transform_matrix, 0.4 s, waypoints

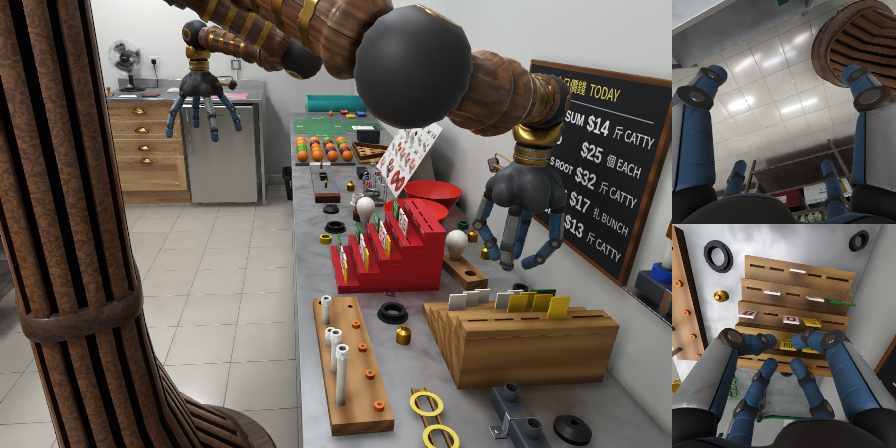R 590 -497 211, 0 1 -100, 47 -88 -1, 36, tips 0 -28 179, 28 0 179, 0 27 178, -28 0 179. L 299 502 279, 0 0 -100, 0 -100 0, 195, tips 0 110 179, 110 0 179, 0 -110 179, -110 0 179. Base. Camera -86 -1006 602, 46 79 -39, 87 -50 2
right matrix: 0.880 0.475 0.002 0.590 0.475 -0.880 0.010 -0.497 0.006 -0.007 -1.000 0.211; gripper: 0.036; thumb: 0.000 -0.028 0.179; index: 0.028 0.000 0.179; middle: 0.000 0.027 0.178; ring: -0.028 0.000 0.179
left matrix: 1.000 0.000 -0.001 0.299 0.000 -1.000 0.002 0.502 -0.001 -0.002 -1.000 0.279; gripper: 0.195; thumb: 0.000 0.110 0.179; index: 0.110 0.000 0.179; middle: 0.000 -0.110 0.179; ring: -0.110 0.000 0.179
base: 0.000 0.000 0.000

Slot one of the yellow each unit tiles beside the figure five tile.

right matrix: 0.938 0.347 -0.001 0.589 0.347 -0.938 0.000 -0.529 -0.001 0.000 -1.000 0.190; thumb: 0.000 -0.028 0.178; index: 0.028 0.000 0.178; ring: -0.029 0.000 0.178
left matrix: 1.000 0.000 -0.001 0.299 0.000 -1.000 0.001 0.503 -0.001 -0.001 -1.000 0.278
